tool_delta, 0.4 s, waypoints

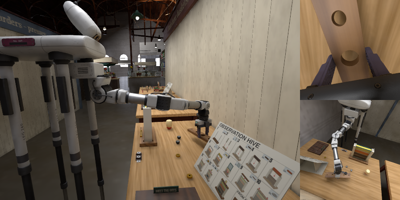R 369 475 1047, 0 100 0, 93 0 36, 57. Base. Camera 560, -1 19 98, 100 3 0

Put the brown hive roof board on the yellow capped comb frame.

R500500477500500500480 B500500500
